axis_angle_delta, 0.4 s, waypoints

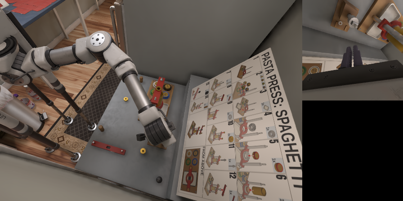R 872 -6 164, 16 42 -89, -70 69 20, 6. Camera 834 -251 753, -10 54 -84, 96 27 6

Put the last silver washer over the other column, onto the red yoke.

position: 0.5 -2.3 -6.5; rotation: 0.00 -0.27 0.96 31.6; gripper: 0.8
